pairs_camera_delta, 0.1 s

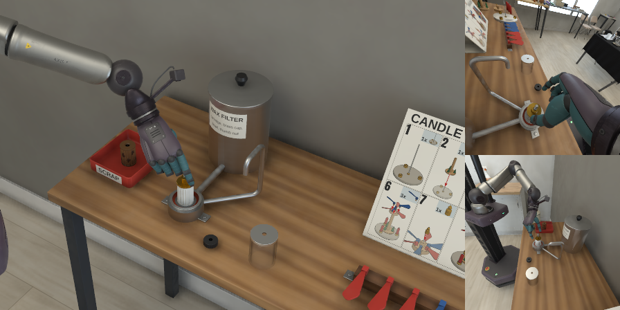R -106 32 1506, 32 63 70, 35 61 -71, 44, tips 15 7 125, 15 87 126, 6 43 68, -10 42 60, -22 40 54. Base. Camera 1133, 3 -76 -64

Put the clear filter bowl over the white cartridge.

position x=+47 y=+8 z=-45 rotation rx=-2.2 ry=-2.6 rz=+5.3 grip=+8 thumb thumb_x=+0 thumb_y=-5 thumb_z=+0 index index_x=+0 index_y=+5 index_z=+0 middle middle_x=+0 middle_y=+0 middle_z=+6 ring ring_x=+0 ring_y=-1 ring_z=+2 little little_x=+1 little_y=+0 little_z=+2 | base forward=+0 left=+0 turn_left=+0.0
